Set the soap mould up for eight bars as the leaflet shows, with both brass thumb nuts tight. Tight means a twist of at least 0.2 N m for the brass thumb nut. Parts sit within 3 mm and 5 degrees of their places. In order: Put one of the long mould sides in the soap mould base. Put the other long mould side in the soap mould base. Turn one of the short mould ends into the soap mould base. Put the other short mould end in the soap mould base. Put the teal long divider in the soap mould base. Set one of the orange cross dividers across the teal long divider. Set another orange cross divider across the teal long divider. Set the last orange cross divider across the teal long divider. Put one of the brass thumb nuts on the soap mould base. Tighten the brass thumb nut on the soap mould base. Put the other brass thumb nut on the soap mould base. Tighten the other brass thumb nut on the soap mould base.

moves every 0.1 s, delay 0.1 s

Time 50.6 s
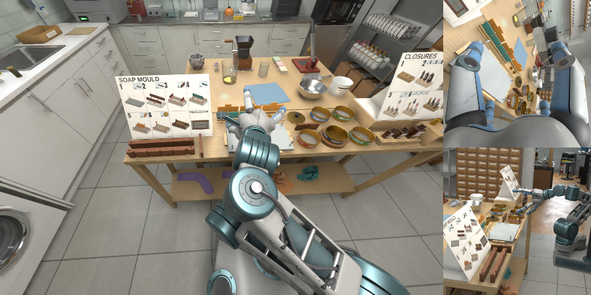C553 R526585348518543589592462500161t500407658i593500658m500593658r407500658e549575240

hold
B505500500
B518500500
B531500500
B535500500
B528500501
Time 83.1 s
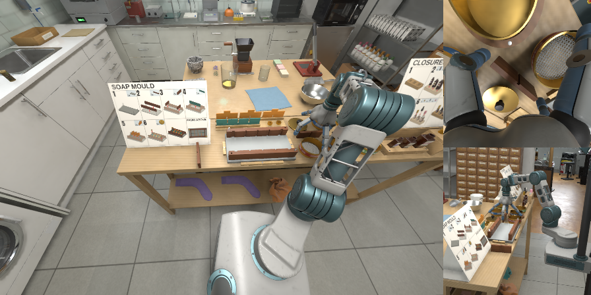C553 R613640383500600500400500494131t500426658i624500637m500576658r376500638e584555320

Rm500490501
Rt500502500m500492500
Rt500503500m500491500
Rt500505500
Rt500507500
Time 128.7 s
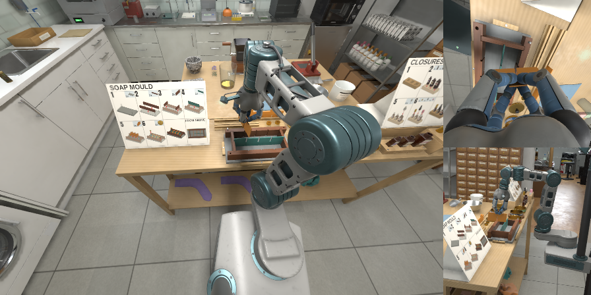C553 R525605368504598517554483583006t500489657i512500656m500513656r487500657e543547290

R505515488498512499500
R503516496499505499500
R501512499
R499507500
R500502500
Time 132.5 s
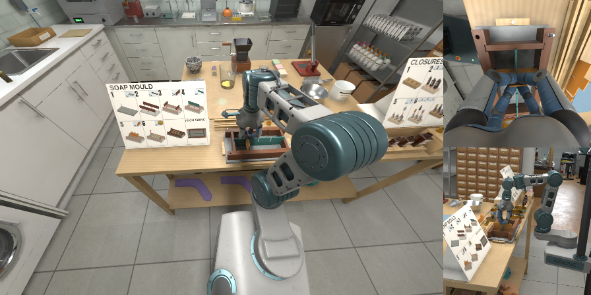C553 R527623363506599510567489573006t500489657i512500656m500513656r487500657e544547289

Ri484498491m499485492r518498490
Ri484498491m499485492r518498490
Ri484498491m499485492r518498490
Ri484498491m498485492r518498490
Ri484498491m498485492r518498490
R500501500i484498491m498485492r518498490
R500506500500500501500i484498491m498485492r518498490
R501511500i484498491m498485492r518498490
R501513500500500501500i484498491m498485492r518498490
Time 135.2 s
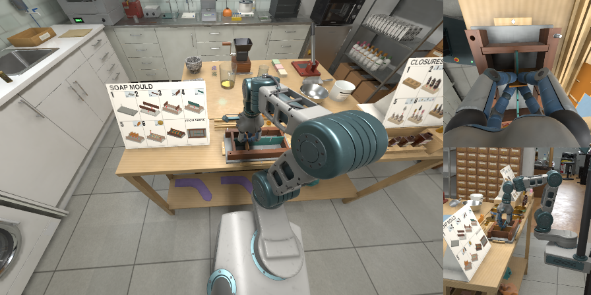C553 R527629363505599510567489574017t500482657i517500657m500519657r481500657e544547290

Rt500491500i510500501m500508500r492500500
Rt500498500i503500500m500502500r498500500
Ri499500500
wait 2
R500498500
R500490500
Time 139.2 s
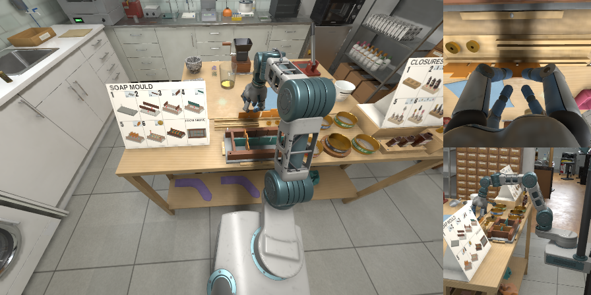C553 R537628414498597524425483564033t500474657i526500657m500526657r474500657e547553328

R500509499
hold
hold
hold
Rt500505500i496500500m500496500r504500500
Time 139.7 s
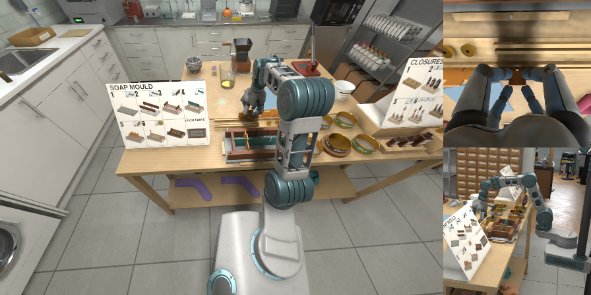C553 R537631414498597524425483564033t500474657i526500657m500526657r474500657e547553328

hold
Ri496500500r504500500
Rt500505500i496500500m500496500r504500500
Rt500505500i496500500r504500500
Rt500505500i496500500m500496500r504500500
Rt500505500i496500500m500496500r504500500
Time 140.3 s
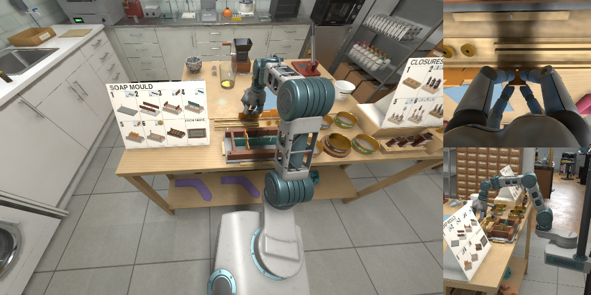C553 R537631414498597524425483564020t500482657i520500657m500520657r480500657e547553328

Rt500505500i495500500r504500500
Rt500505500m500496500r504500500
Rt500505500i495500500m500496500r504500500
Rt500499500i495500500m500496500r499500500
Ri495500500m500501500
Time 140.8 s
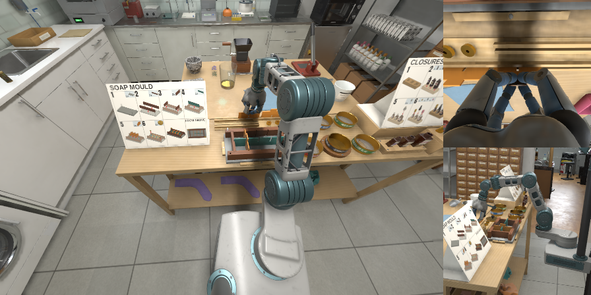C553 R537631414498597524425483564011t500487658i513500658m500516658r483500658e547553328

Rt500505498i497500498m500496498r505500498
Rt500510496i490500494m500489494r513500494
Rt500514494i484500490m500482491r519500491
Rt500513493i482500489m500481490r519500490
R500499501i483500490
R500491501i484500490
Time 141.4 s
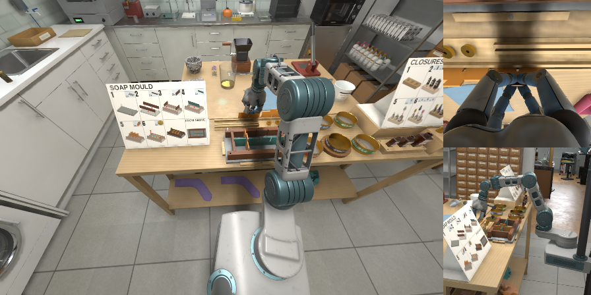C553 R537631414498597524425483564007t500489657i511500657m500514657r486500657e547553328

R500482500m500483491
R500475500
R500473499500501500500
R501470494500506501500
R501468486500512503500
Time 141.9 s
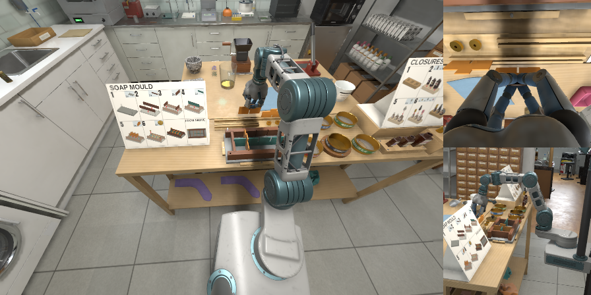C553 R537618413499597524428482567006t500489657i511500656m500514657r486500657e547552325

R502474476500521505500
R503483468500528507500
R503488463499532508500
R504489462498533508500t500513493i485500491m501485491
R504491463497533507500
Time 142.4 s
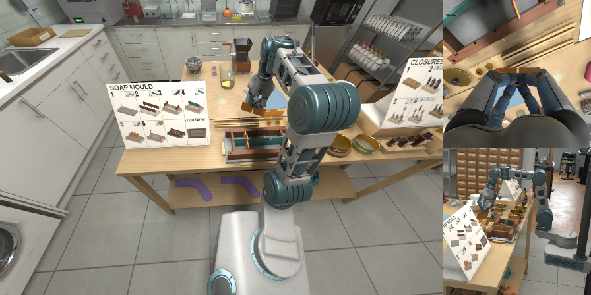C553 R539608397499597525471476593006t500489657i511500656m500514657r486500657e548547309

R503493463495533505500m501484491
R503494464494532504500m501485492
R503495465493531503500m502485492
R503496467492531502500m502485492
R503498468492530501500m502485492
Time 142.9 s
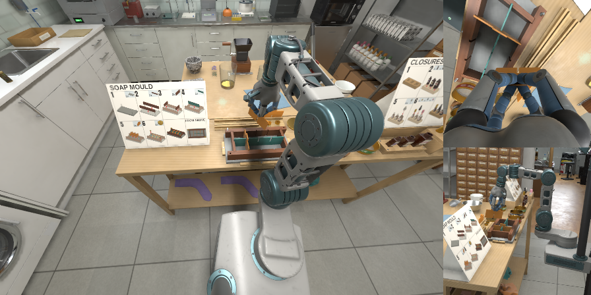C553 R541605378504599515530485594006t500489657i511500656m500514656r486500657e546546297

R502499470492529499500m502485492
R503500472492526498500m502485492
R500508480494519498500m502485492
R500517488496512498500i485500492m502485492e493500496
R501517494497506498500m502485492
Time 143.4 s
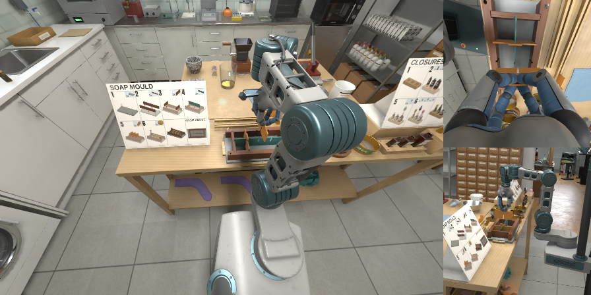C553 R542607365508600502564493576006t500489657i511500656m500514656r486500657e540546296

R499513498m502485492
R499508500500500500500m502485492
Rt501513492m503485491
R501500500t501513492m503485491
Rm503485492
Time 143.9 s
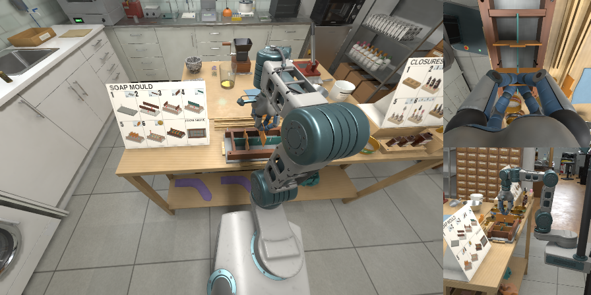C553 R542611364509600501566493575006t500489657i512500657m500514656r486500657e540546295

Rt501513493m503485492
Rt501513493m503485492
Rt501513493m503485492
Rt501513493m503485492
Rt501513493m503485492
Rt501513493m503485492
Rt501514492m503485492
R500501500499500501500t501514492m503485492r516500491
R500503499499501502500t501514492m503485492
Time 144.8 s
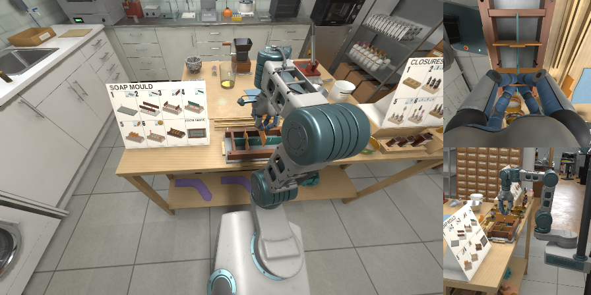C553 R542611364509600501566494575006t500489657i512500657m500514656r486500657e540546295

R500504500499501502500t501514492i485500491m504485492
R500505500499501502500t501514492m504485492
R500508500t501514492m504485492
R500511500t501514492m504485492
R500510500t501514492m504485492
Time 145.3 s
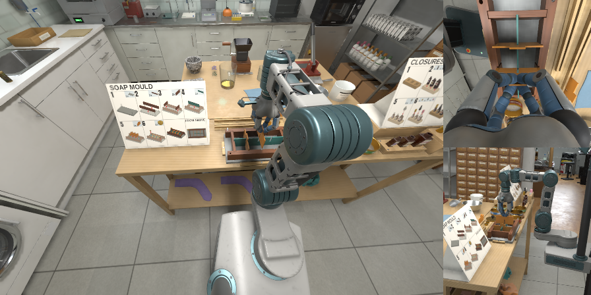C553 R542615364506600499567497574006t500489657i511500657m500514656r486500657e541546294

R500508500t501514492m504485492
Rt501514492m504485492
R500502499t501514492m504485492
R500501500t501514492m504485492
Rt501514492m504485492
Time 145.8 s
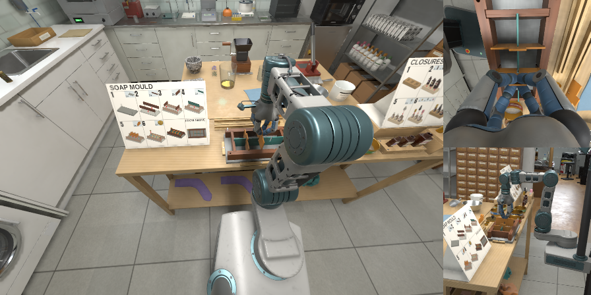C553 R542618364506600499567497574006t500489657i511500657m500514656r486500657e541546294

Rt501514492m504485492
Rt501514492m504485492
Rt501514492m504485492
Rt501514492m504485492
Rt501514492m504485492
Rt501514492m504485492
Rt501514492m504485492
R500504500t501514492m504485492r515500492
R500508500t501514492m505485492
R500509500t501514492m505485492
R500507500t501514492m505485492
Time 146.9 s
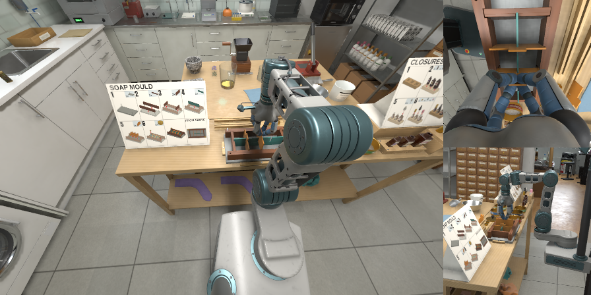C553 R542620364506600499567497574006t500489657i511500657m500514656r486500657e541546294

R500505500t501514492m505485492
Rt501514492m505485492
Rt501514492m505485492
R500500500t501514492m505485492
Rt501514492m505485492
Rt501514491m505485492
Rt501514491m505485492
Rt501514492m505485492
Rt501514492i486500492m505485492
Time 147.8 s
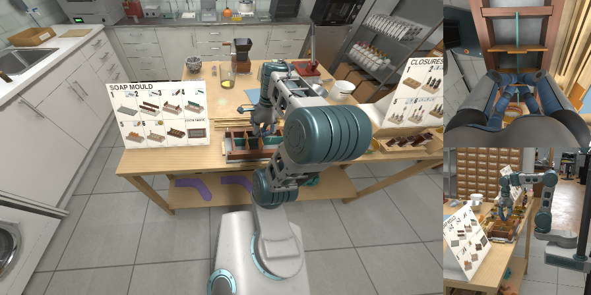C553 R542622364506600499567497574006t500489657i511500657m500514656r486500657e541546294

Rt501514492m505485492
R500501500t501514492m505485492
R500506500t501514492m505485492
R500511500500500501500t501514492i485500492m505485492
R500513500t501514492m506485492
R500512500t501514492m506486492
R500507500t501514492m506486492
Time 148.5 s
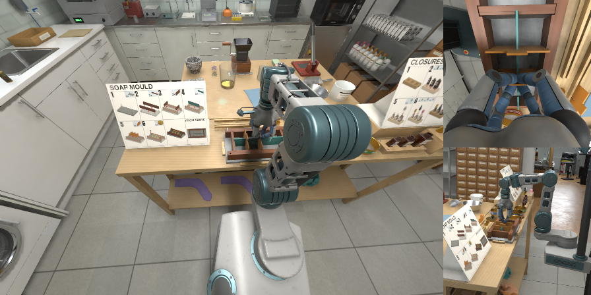C553 R542626365505600499567497574006t500489657i511500657m500514656r486500657e540546295

R500503500t501514492i485500491m506486492
Rt501514492i484500491m506486492
Rt501514492m506486492
Rt501514492m506486492
Rt501514492i485500491m506486492
Rt501514492m506486492
Rt501514492m506486492
Rt501514492m506486492
Rt501514492m506486492
Rt501511494i488500493m503488494r512500494
Rt500504498i495500498m502496498r505500498
Rt500499500i501500500m500501500r499500500
Rt500497500i503500500m500503500r497500500
Rt500495500i505500500m500505500r495500500
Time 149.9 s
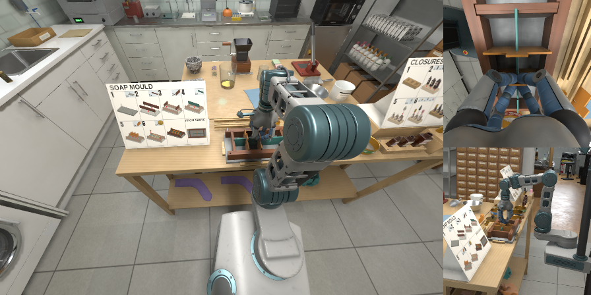C553 R542627365505600499567497574008t500488657i512500657m500515656r485500657e541546295

Rt500486500i514500500m500513501r487500500
Rt500484500i515500500m500515501r486500500
Rt500490500i510500500m500508501r492500500
Rt500498500i503500500m500501500r499500500
Rm500497500
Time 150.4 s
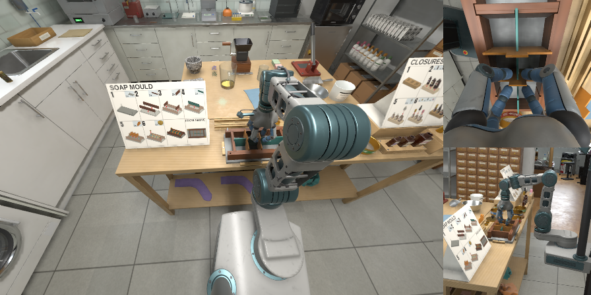C553 R542628365505600499567497574035t500473657i526500657m500527657r473500657e541546295

hold
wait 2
R501491500
R501481501500498500500
R505476508502492500500
R509476517504484500500
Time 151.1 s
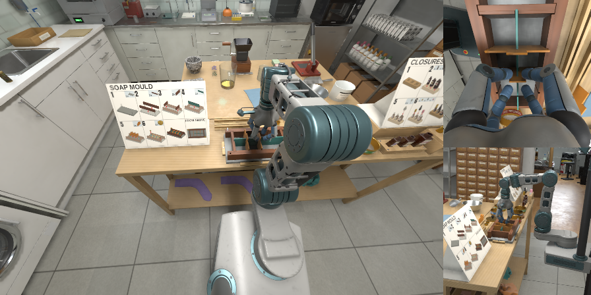C553 R542622365505600500565497576032t500474657i526500657m500526657r474500657e541546294

R515482525506477499500
R518489530507473497500
R519493533508470496500
R519495534508469496500
R520495534507469495500
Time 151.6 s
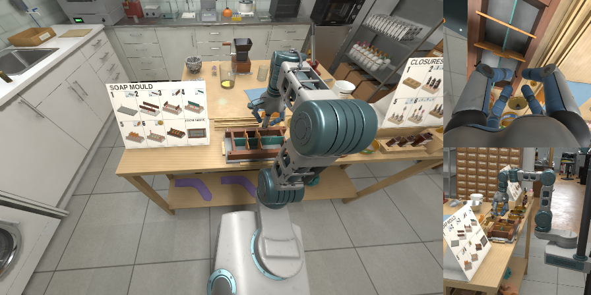C553 R550615380506599514524485596032t500475657i526500657m500526657r474500657e547546300

R520496535506468493500
R520497537504467491500
R521498538502467491500
R521499538500467490500
R521501538499467490500
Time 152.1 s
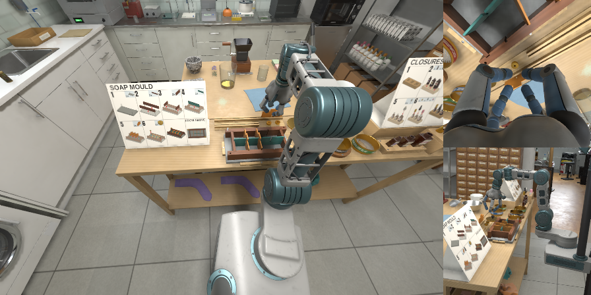C553 R561613400507597524463480591032t500475657i526500657m500526657r474500657e551548314

R520502537498469490500
R519505534498472490500
R513510522499481493500
R505514510
R501510502501498499500
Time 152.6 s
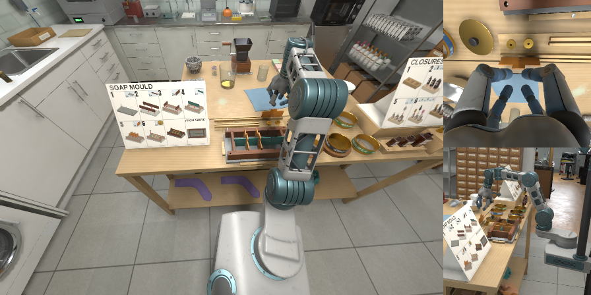C553 R570616416510596524424492565032t500475657i526500657m500526657r474500657e554553329

R499505500
hold
R500500500
hold
hold
hold
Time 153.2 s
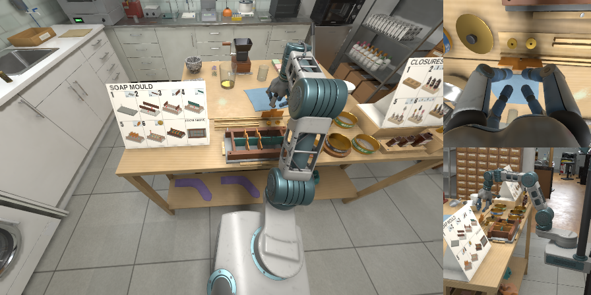C553 R570618416510596525424492564032t500475657i526500657m500526657r474500657e554553328

R500509500
R500517501
R501522501
R501522500
R500520500
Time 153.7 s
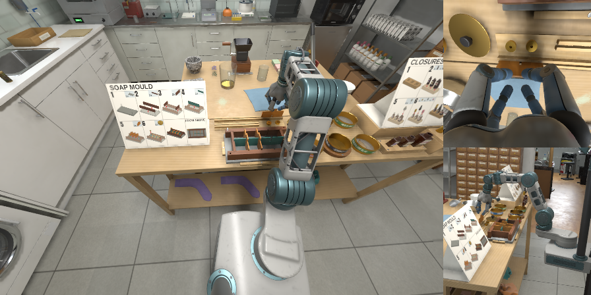C553 R570627416510596525424492564032t500475657i526500657m500526657r474500657e555554329

R500517500
R500510500
hold
hold
hold
hold
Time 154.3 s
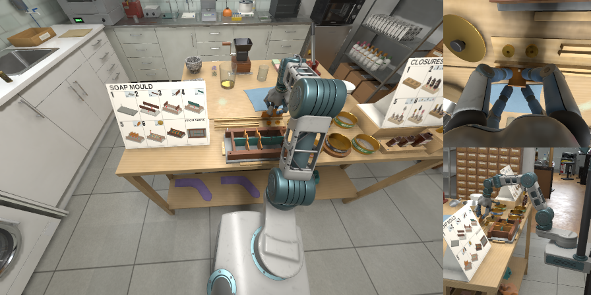C553 R570631416510596525424491564032t500475657i526500657m500526657r474500657e555554330

Rt500504500i496500500m500495500r504500500
hold
Rt500504500
Rt500504500i496500500m500495500r504500500
Rt500504500i496500500m500495500r504500500
Rt500504500r504500500
Rt500504500i496500500m500495500r504500500
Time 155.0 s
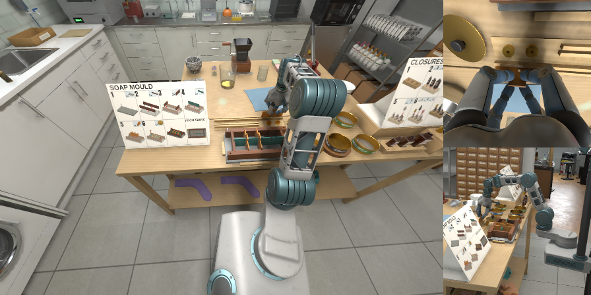C553 R570631416510596525424491564018t500481657i520500657m500518657r480500657e555554330

Rt500504500i496500500m500495500r504500500
Rt500504500m500495500r504500500
Rt500505500i496500500m500495500r504500500
Rt500499500i496500500m500500499r504500500
Rt500501499i499500499m500497498r501500499
Rt500506497i493500496m500490495r507500496
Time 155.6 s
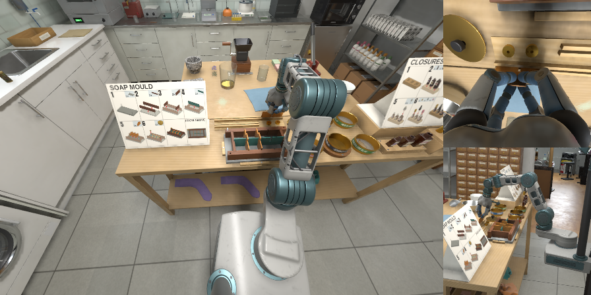C553 R570631416510596525424491564011t500485658i515500658m500515658r485500658e555554330

Rt500511494i487500492m500483491r513500492
Rt500513493i483500490m500480489r517500490
Ri484500491m500482490r516500491
R500495500t500511495i485500492r515500492
R500486500
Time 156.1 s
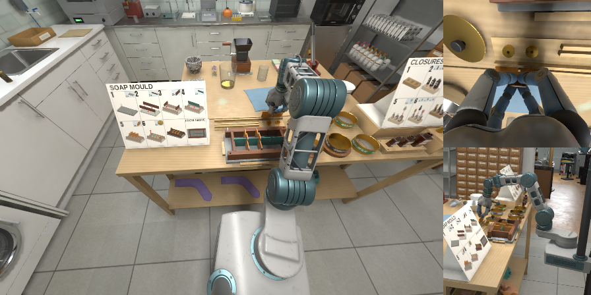C553 R570631416510596525424492564006t500487656i513500656m500512657r487500656e555554330

R500478500
R500475500
R499472497500497499500
R498469491499492499500
R495470481499485498500
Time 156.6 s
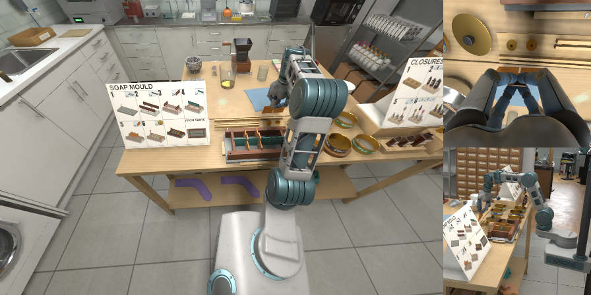C553 R570619415510596526422492562006t500487657i513500656m500512657r487500656e554552327

R493478471498476496500
R491485465498470495500
R491489463498468495500
R491491462497467495500
R491492462496467495500
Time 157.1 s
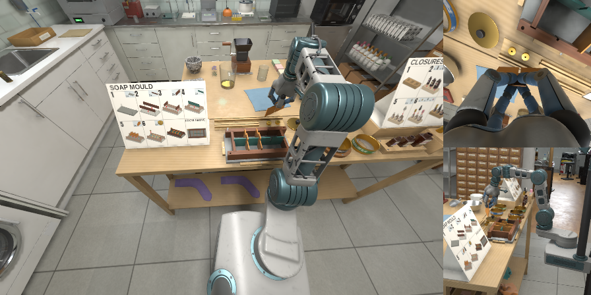C553 R566609399505596527402500518006t500487657i513500656m500512657r487500656e556547308

R490493463496467496500
R491494463495468497500
R491495463495468498500
R491497465494468499500
R492498466494469499500
